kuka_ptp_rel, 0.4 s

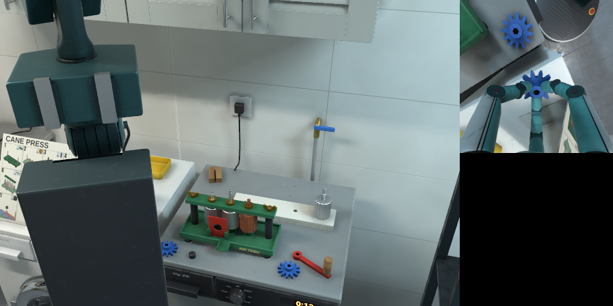R joints -8 8 99 -42 -106 -96, 419 -28 938, 0 -1 -100, -3 100 -1, 19, tips 0 -17 151, 15 9 151, -16 9 151. Torso joints 828. Base. Camera -782 -109 1929, 83 -16 -54, -20 -98 -2

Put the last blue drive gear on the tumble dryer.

PTP_REL {A1 -5.02, A2 2.66, A3 -14.15, A4 1.86, A5 5.50, A6 11.58}
GRIP(4.8)
SET_index({index_x 1.0, index_y -1.0, index_z 0.9})
